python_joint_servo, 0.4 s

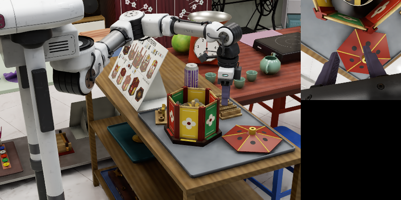R joints -45 98 85 104 -100 -93 -22, 727 -63 177, -1 0 -100, 60 80 0, 44. Torso joints 585. Base. Camera -50 -1342 894, 33 84 -44, 93 -38 -2
arm.servo_j([-0.791, 1.718, 1.487, 1.815, -1.739, -1.619, -0.391])
arm.gripper.move(0.044)
torso.move(0.585)
base.move(0.000, 0.000, 0.000)

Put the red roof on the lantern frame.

arm.servo_j([-0.591, 1.657, 1.573, 1.497, -1.657, -1.575, -0.263])
